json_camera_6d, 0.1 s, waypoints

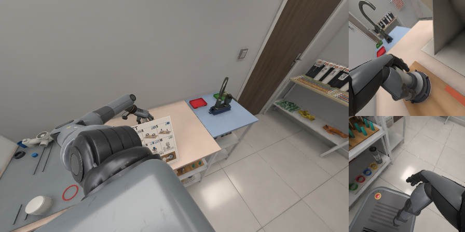R 152 724 671, -52 53 67, 78 -3 63, 96, tips 17 -13 122, 29 106 123, 6 107 125, -18 107 121. L -215 53 868, -1 70 71, -98 15 -16, 56, tips 17 -11 124, 27 -83 125, 6 -83 125, -13 -40 66. Base. Head 54 46. Camera 1564, 0 -70 -72
{"right": {"position": [0.152, 0.724, 0.671], "rotation": [-0.352, -0.846, 0.400, 0.779, -0.028, 0.627], "gripper": 0.096, "thumb": [0.017, -0.013, 0.122], "index": [0.029, 0.106, 0.123], "middle": [0.006, 0.107, 0.125], "ring": [-0.018, 0.107, 0.121]}, "left": {"position": [-0.215, 0.053, 0.868], "rotation": [0.218, 0.697, -0.684, -0.976, 0.150, -0.158], "gripper": 0.056, "thumb": [0.017, -0.011, 0.124], "index": [0.027, -0.083, 0.125], "middle": [0.006, -0.083, 0.125], "ring": [-0.013, -0.040, 0.066]}, "base": [0.000, 0.000, 0.000], "head": [0.943, 0.800]}

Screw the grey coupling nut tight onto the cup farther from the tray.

{"right": {"position": [0.152, 0.723, 0.672], "rotation": [-0.353, -0.846, 0.399, 0.779, -0.030, 0.626], "gripper": 0.096, "thumb": [0.017, -0.013, 0.122], "index": [0.029, 0.106, 0.124], "middle": [0.006, 0.107, 0.125], "ring": [-0.018, 0.107, 0.121]}, "left": {"position": [-0.213, 0.051, 0.866], "rotation": [0.546, 0.601, -0.584, -0.838, 0.393, -0.378], "gripper": 0.056, "thumb": [0.016, -0.011, 0.124], "index": [0.027, -0.083, 0.125], "middle": [0.006, -0.082, 0.125], "ring": [-0.013, -0.040, 0.067]}, "base": [0.000, 0.000, -0.001], "head": [0.940, 0.799]}
